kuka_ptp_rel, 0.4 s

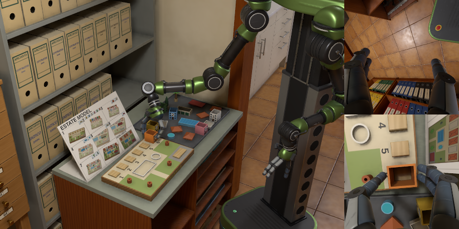R joints 26 24 65 40 -109 33, 596 -354 856, 35 18 -92, 48 -88 1, 66, tips 0 -42 145, 12 41 147, -12 41 147. L joints -3 -41 125 0 -99 3, 236 215 828, 43 0 -90, -90 1 -43, 126, tips 0 75 145, 12 -74 147, -12 -74 147. Torso joints 697. Base. Camera 1457 1282 2095, -44 -73 -52, -86 52 0

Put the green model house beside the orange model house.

R: PTP_REL {A1 -0.09, A2 -2.04, A3 4.36, A4 -0.28, A5 0.38, A6 -0.21}
R: GRIP(68.5)
